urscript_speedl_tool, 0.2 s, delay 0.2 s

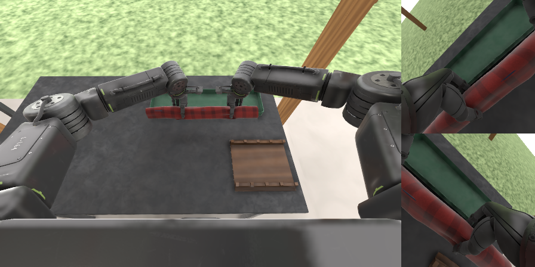R 120 543 432, 0 94 -34, -1 34 94, 26, tips 14 3 104, 19 43 106, 1 42 107, -12 42 103, -24 42 93. L -69 544 431, 0 94 -34, -1 -34 -94, 27, tips 12 -5 104, 20 -46 107, 6 -45 107, -11 -47 102, -23 -48 91. Base. Head 0 59. Camera 664, 0 86 51, 100 0 0

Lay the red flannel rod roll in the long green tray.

speedl(in_tool([-0.003, 0.001, 0.000, 0.00, 0.00, 0.00]), a=5) # right
rq_move(219) # right
set_thumb([0.000, 0.000, 0.000]) # right
set_index([0.000, 0.000, 0.000]) # right
set_middle([0.000, 0.000, 0.000]) # right
set_ring([0.000, 0.000, 0.000]) # right
set_little([0.000, 0.000, 0.000]) # right
speedl(in_tool([0.003, 0.000, 0.000, 0.00, 0.00, 0.00]), a=5) # left
rq_move(215) # left
set_thumb([0.000, 0.000, 0.000]) # left
set_index([0.000, 0.000, 0.000]) # left
set_middle([0.000, 0.000, 0.000]) # left
set_ring([0.000, 0.000, 0.000]) # left
set_little([0.000, 0.000, 0.000]) # left
set_base([0.128, -0.086, -0.01])
set_head([0.00, 0.00])
